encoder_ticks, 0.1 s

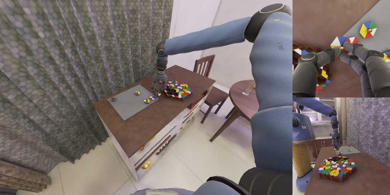R joints 113 36 -123 99 -66 15 79, 803 -241 104, 0 3 -100, 30 95 3, 1, tips 0 -13 176, 15 14 178, -15 8 176. Torso joints 659. Base. Head -10 42. Camera 139 -20 661, 73 -13 -67, -17 -98 0
3330,2459,644,3175,1293,2222,2942,1,0,-13,176,15,14,178,-15,8,176,659,0,0,2048,1934,2527

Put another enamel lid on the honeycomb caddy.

3342,2485,607,3128,1302,2241,2781,0,0,-8,173,15,7,176,-15,8,176,660,0,0,2048,1934,2527
